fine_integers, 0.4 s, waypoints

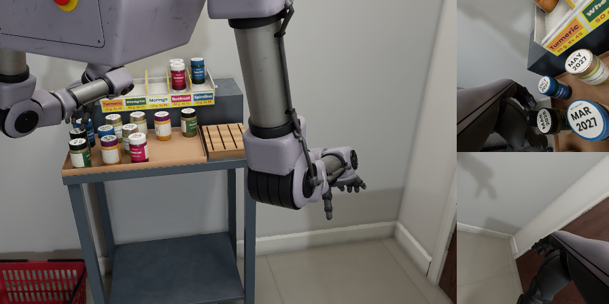R 514 -245 741, 18 -21 -96, 98 -6 20, 96, tips 15 -12 123, 26 105 124, 5 106 125, -16 106 122, -40 102 103. L 306 497 897, -41 10 -91, -25 -97 0, 56, tips 15 -11 125, 24 -82 125, 5 -82 125, -11 -40 66, -27 -38 60. Base. Camera -425 -476 1365, 76 46 -45, 51 -86 -2
51351,-24467,74130,21021,19439,-75,9600,1501,-1204,12307,2592,10543,12443,500,10635,12532,-1610,10619,12174,-3973,10203,10318,30604,49693,89737,-29948,3816,6644,5555,1530,-1143,12456,2365,-8172,12534,500,-8224,12536,-1132,-4027,6592,-2707,-3777,5980,0,0,0

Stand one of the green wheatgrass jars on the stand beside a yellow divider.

51348,-24474,74133,21021,19439,-77,9600,1499,-1201,12307,2591,10539,12445,500,10631,12533,-1610,10615,12175,-3972,10200,10320,30631,49820,87386,-29942,3842,6656,4613,1530,-1644,12456,2365,-7672,12534,500,-7707,12536,-1153,-4043,6560,-2709,-3776,5988,-2,-1,1
